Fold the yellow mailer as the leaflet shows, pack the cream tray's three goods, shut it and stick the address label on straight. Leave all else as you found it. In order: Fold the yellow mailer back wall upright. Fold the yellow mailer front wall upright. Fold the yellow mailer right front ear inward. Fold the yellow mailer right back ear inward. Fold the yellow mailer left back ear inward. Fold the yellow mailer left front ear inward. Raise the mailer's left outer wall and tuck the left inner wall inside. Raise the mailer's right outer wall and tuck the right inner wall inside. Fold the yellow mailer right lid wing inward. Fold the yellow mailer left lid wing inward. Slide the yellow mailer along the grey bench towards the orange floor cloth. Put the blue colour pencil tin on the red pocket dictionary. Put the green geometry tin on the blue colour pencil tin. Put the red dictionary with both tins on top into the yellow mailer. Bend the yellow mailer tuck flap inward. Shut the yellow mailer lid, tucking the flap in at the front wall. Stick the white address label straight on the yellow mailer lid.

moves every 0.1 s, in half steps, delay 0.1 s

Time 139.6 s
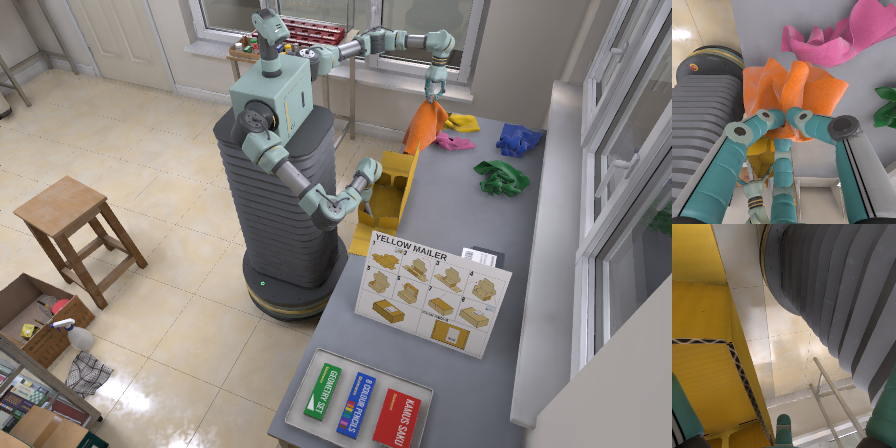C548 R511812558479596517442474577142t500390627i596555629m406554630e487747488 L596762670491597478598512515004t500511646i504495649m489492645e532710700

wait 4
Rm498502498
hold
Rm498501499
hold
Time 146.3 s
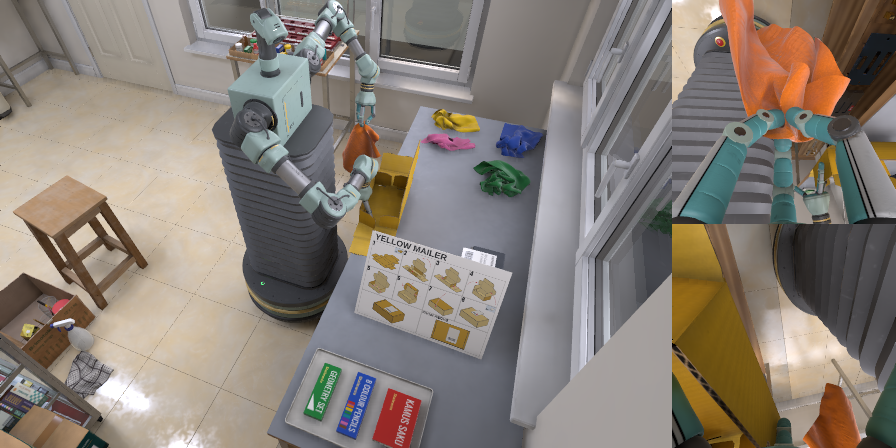C548 R512815560486598512447483583142t500391627i596555629m403556627e489748491 L521795674489593465596518520004t500511646i504495649m489492645e487693727

hold
hold
Rt500506504m498500498
L500498498
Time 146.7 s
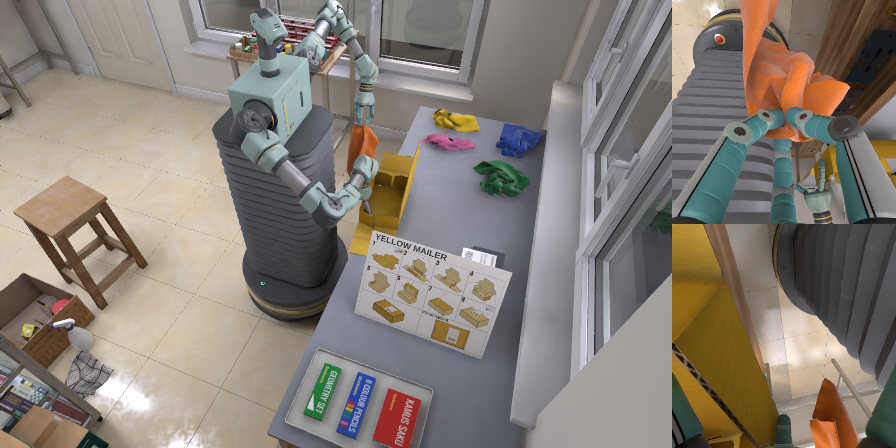C548 R512815560486598512447483583142t500390627i596555629m406554630e489748491 L520795674489593464596519519004t500511646i504495649m489492645e487693728

Rm496501497
hold
Rt500506504m496501497
Rm497500498
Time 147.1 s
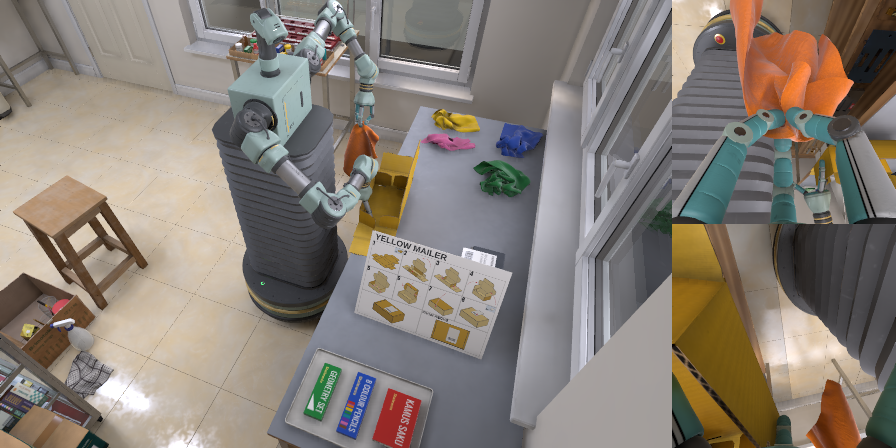C548 R512815560487598512447483583142t500391627i596555629m404555629e489748491 L520795674489593464596519519004t500511646i504495649m489492645e487693728

hold
hold
Rm500499500
hold
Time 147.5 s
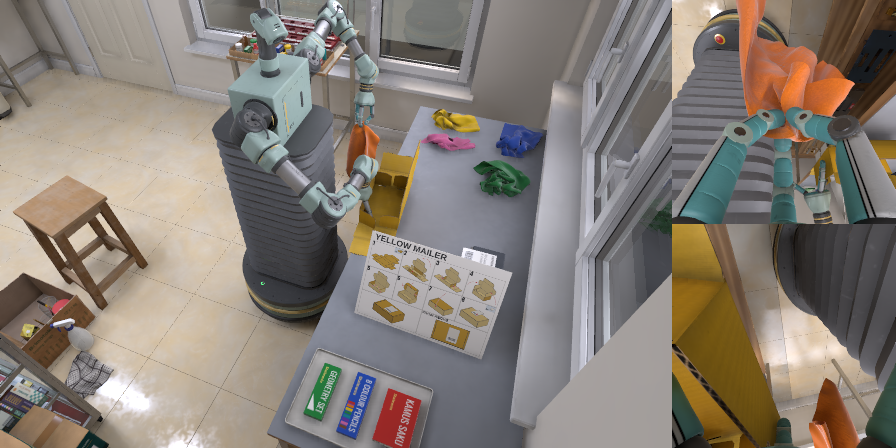C548 R512815560486598512447483583142t500391627i596555629m403556627e489748491 L520795674489593464596519519004t500511646i504495649m489492645e487693728

hold
hold
Rm499499499
Rt500507505
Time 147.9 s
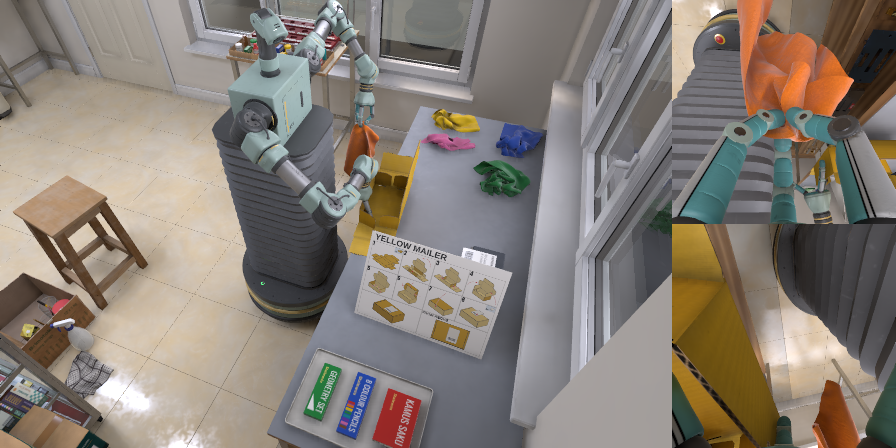C548 R512815560486598512447483583142t500391627i596555629m405555628e489748491 L520795674489593464596519519004t500511646i504495649m489492645e487693728

hold
hold
Rm496501497
hold
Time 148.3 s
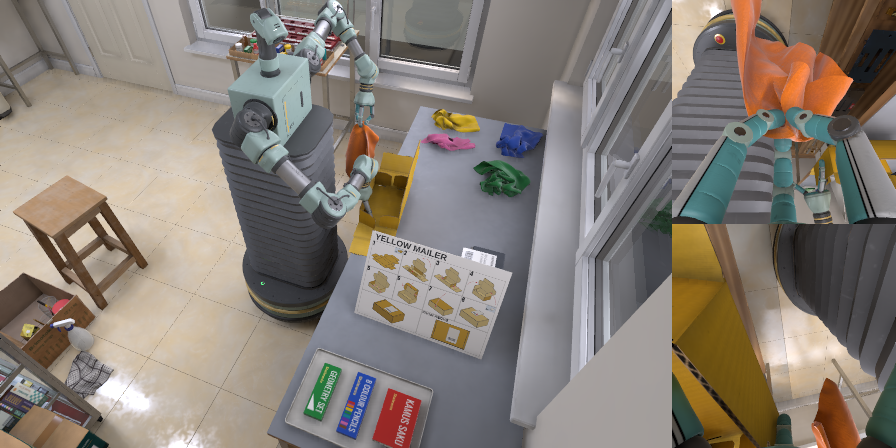C548 R512815560487598512447483583142t500391627i596555629m407554630e489748491 L520795674489593464596519519004t500511646i504495649m489492645e487693728

Rm496501497
Rm497500498
Rm498500498
hold
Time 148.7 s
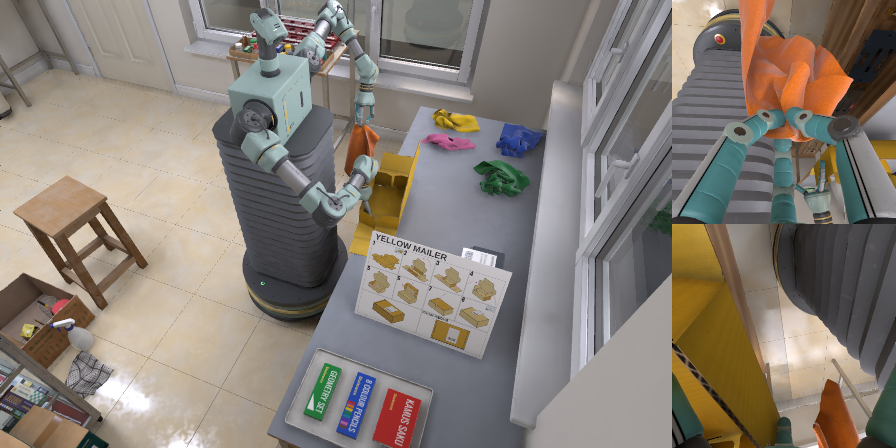C548 R512815560486598512447483583142t500391627i596555629m403556627e489748491 L520795674489593464596519519004t500511646i504495649m489492645e487693728

Rm499499499
hold
hold
hold
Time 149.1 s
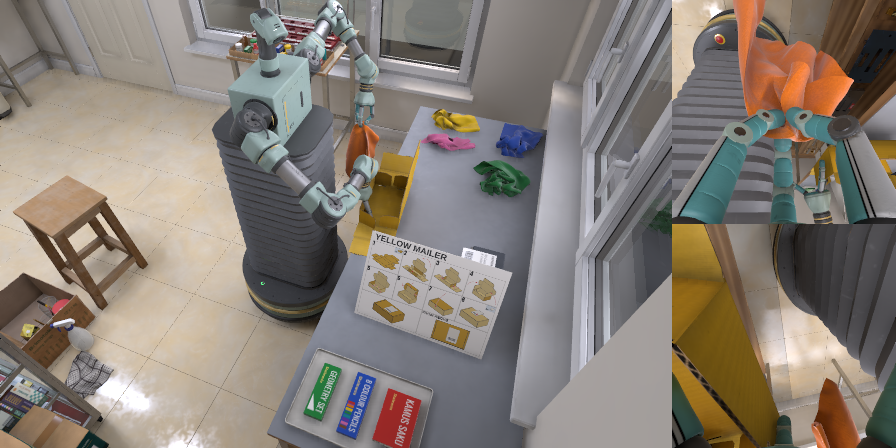C548 R512815560486598512447483583142t500391627i596555629m405555629e489748491 L520795674489593464596519519004t500511646i504495649m489492645e487693728

hold
Rm496501497
hold
Rm496500497
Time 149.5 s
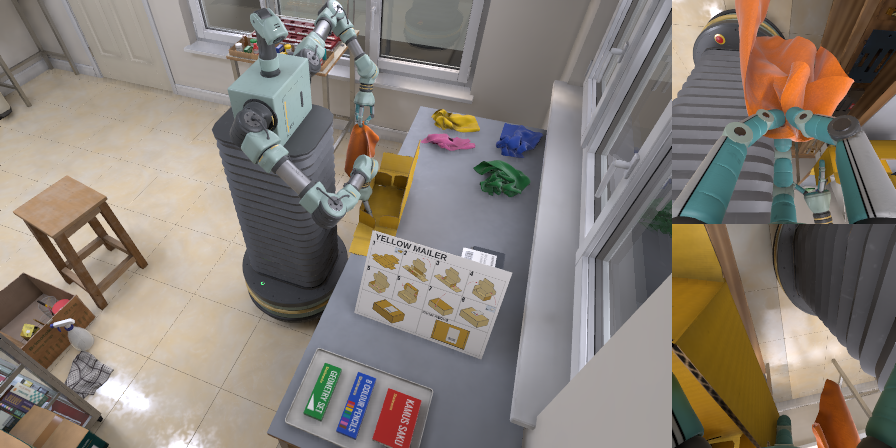C548 R512815560487598512447483583142t500391627i596555629m405555629e489748491 L520795674489593464596519519004t500511646i504495649m489492645e487693728

hold
Rm499499499
hold
Rt500508505m499499499
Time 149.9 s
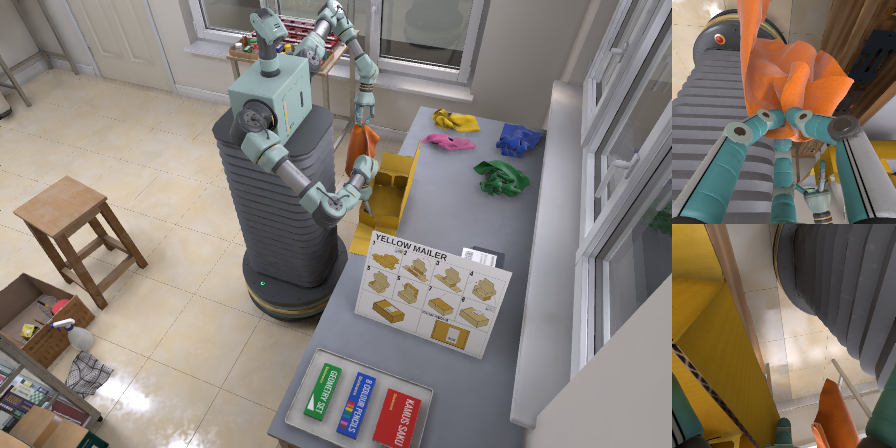C548 R512815560486598512447483583142t500391627i596555629m403556628e489748491 L520795674489593464596519519004t500511646i504495649m489492645e487693728

hold
hold
hold
Rm496501497
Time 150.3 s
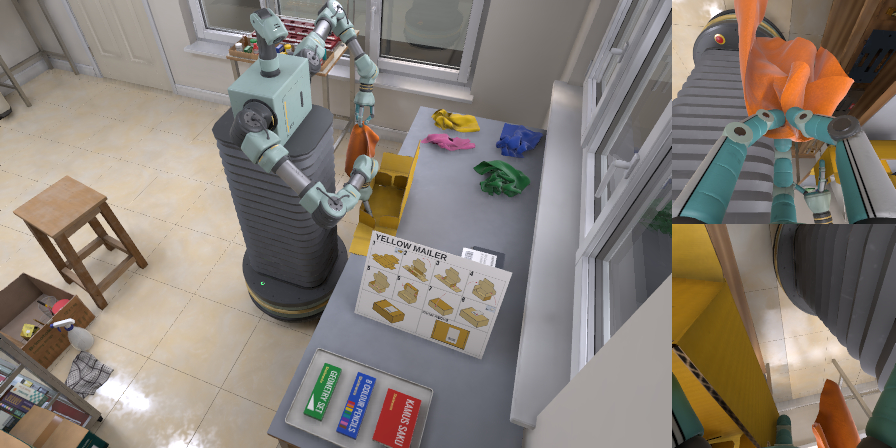C548 R512815560487598512447483583142t500391627i596555629m406554630e489748491 L520795674489593464596519519004t500511646i504495649m489492645e487693728

hold
Rm496501497
hold
Rm499499499
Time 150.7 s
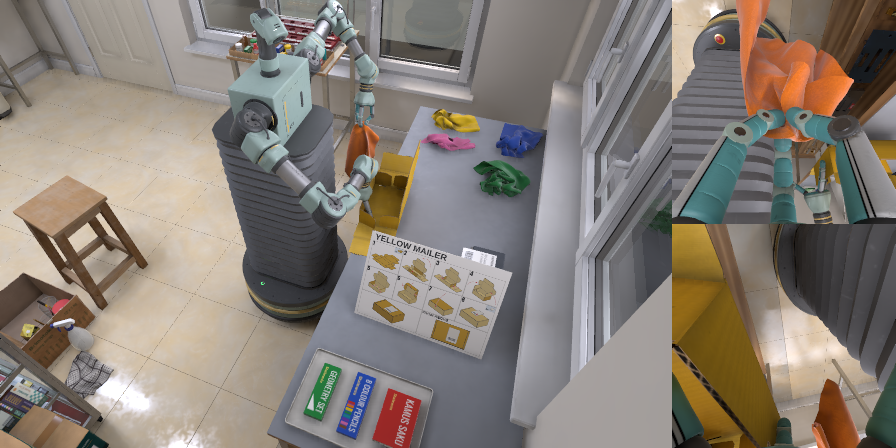C548 R512815560487598512447483583142t500391627i596555629m402556627e489748491 L520795674489593464596519519004t500511646i504495649m489492645e487693728

R490514500517500516500m500498500 L502492498
R487494495517496516500m500498500 L510470494503504497500
R481474492517490516500 L523440491504506491500
R479460491515486514500 L534404485505510485500
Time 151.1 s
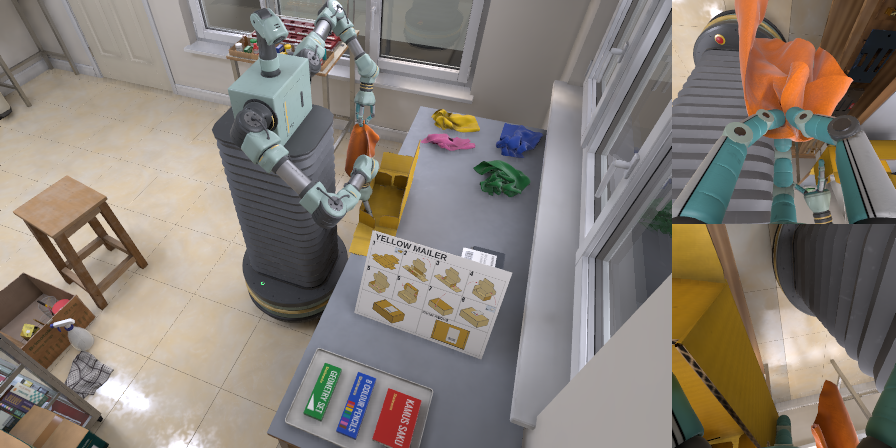C548 R512814560485598512446482582142t500392627i596555629m405554630e489748491 L521794674489593465597518519004t500511646i504495649m489492645e487692728

R482454496513484513500t500506505 L543378483506512481500
R496460507515478516500t500499500m498502498 L545364483507514479500
R508472518516472520500t500494497m499502499 L547362482507514479500e473474502
R517482524516470520500t500494496 L549362482507514479500
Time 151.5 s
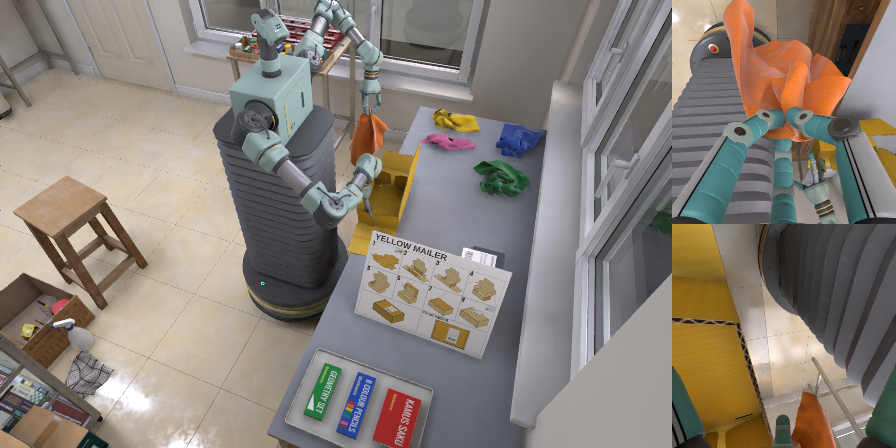C548 R510808559476596517440472575142t500397631i596555629m404554629e489745488 L529776671497595468599508513004t500511646i504495649m489492645e482686728

R517492524515474518500t500496497 L551362483507514479500
R508510518t500498498 L549360482507514479500
R497530512 L549362480507514477500
R490544510 L557372472508514475500
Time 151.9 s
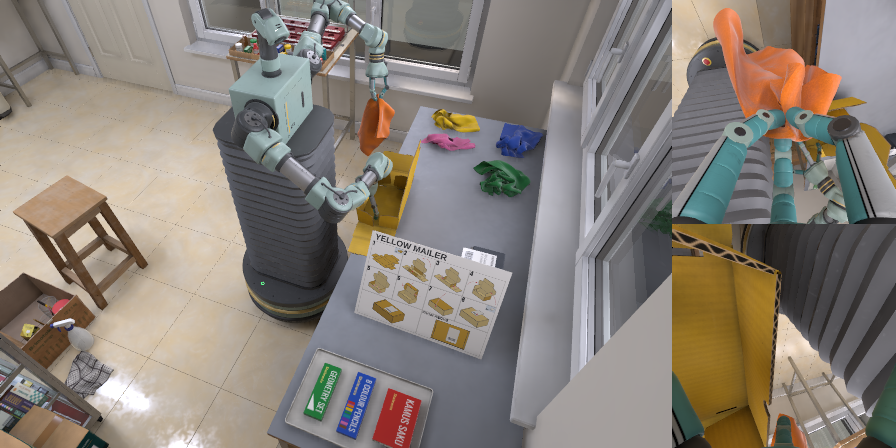C548 R512808563466592520434462565142t500391628i596555629m404555629e493744493 L537755669505596472600496506004t500511646i504495649m489492645e479683728

R489548506500500500500 L568390460508516475500
R484544497503502505500 L586422443509518475500
R482536488506502510500 L601452432509518475500
R480528477509504514500 L607478423509518475500e663666450
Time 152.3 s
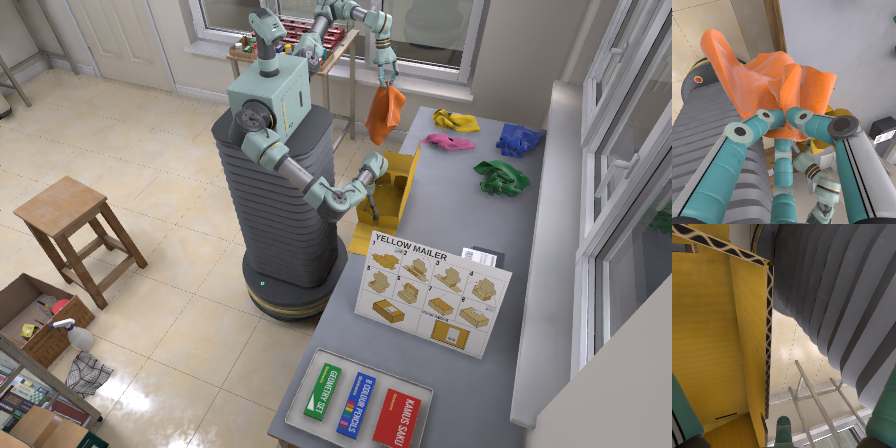C548 R512811564472595516433469567142t500390626i596555629m404555629e493746495 L548739664515596476599483496004t500511646i504495649m489493645e487685726

R476526470511506517500 L605492421509516475500e659676428
R473524465512510519500 L604496418512516474500e651656408
R469524465512512519500 L600496416512518474500
Rt500501501 L598496415514518474500
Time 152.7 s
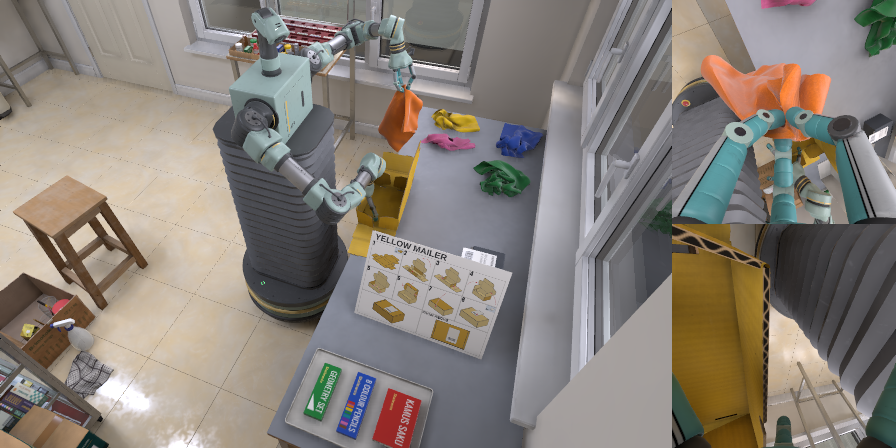C548 R511811562474595515432471567142t500390627i596555629m404555629e491746492 L565738653525595479595472486004t500511646i504495649m489493645e511710718

L593504420513518476500
Rt500502501 L582526434513514480500
L569552448510510484500
L552572460509506488500e523582444
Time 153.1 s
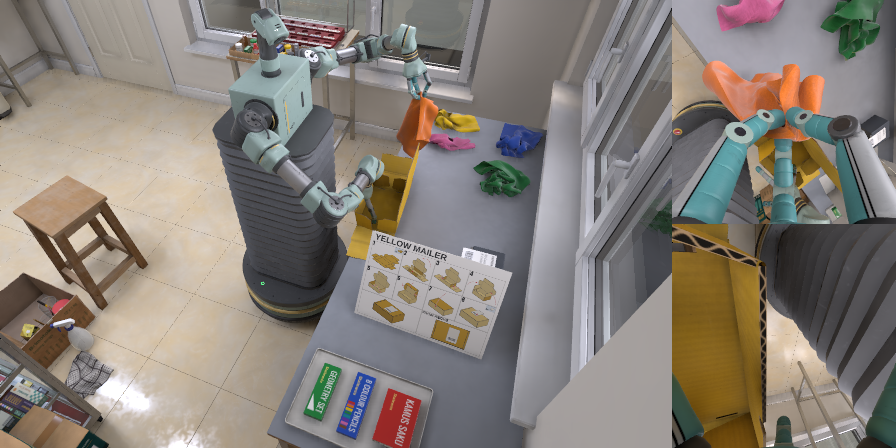C548 R510811560475595516432471568142t500390626i596555629m404555629e490746490 L580740642534592483590463476004t500511646i504495649m489493645e527721703

L542584466508504490500
L537588471508504492500
Rt500503502 L537588471508504493500
L539588472507504497500
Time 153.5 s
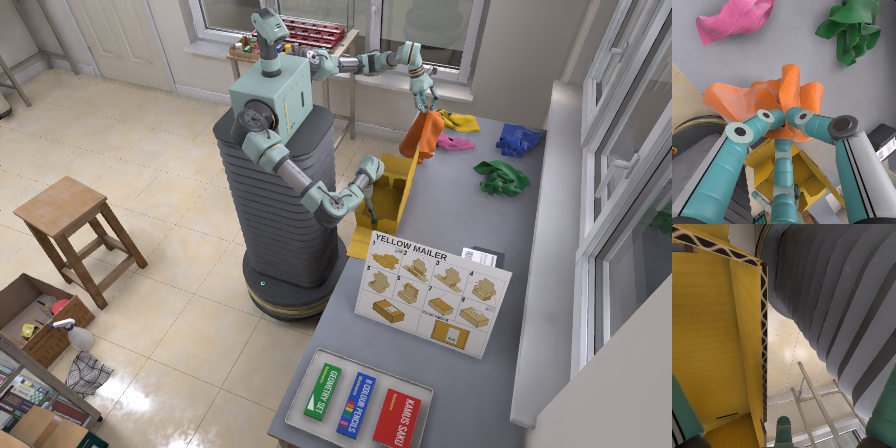C548 R510811560475595516432471568142t500390626i596555629m404555629e490746490 L587753637538591486587459472004t500511646i504495649m489493645e530733695

L541586472506504499500
L543586471506504501500e502572435
L543584471507506504500e503568431
L545584471507506506500
